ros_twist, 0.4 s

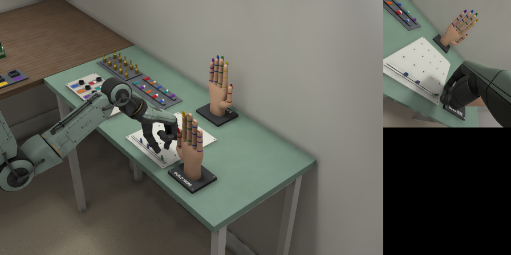R 575 92 62, 3 -21 -98, 98 18 -1, 4, tips 20 40 149, 22 73 150, 8 53 89, -13 49 80. Base. Camera 159 -1067 1066, 32 73 -60, 91 -41 0

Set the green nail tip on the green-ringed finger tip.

twist: {linear: {x: 0.000, y: -0.001, z: -0.025}, angular: {x: 0.00, y: 0.00, z: 0.00}}
gripper: {position: 0.004}
thumb: {thumb_x: 0.000, thumb_y: 0.000, thumb_z: 0.000}
index: {index_x: 0.000, index_y: 0.000, index_z: 0.000}
middle: {middle_x: 0.000, middle_y: 0.000, middle_z: 0.000}
ring: {ring_x: 0.000, ring_y: 0.000, ring_z: 0.000}
cmd_vel: {linear: {x: 0.000, y: 0.000}, angular: {z: 0.000}}
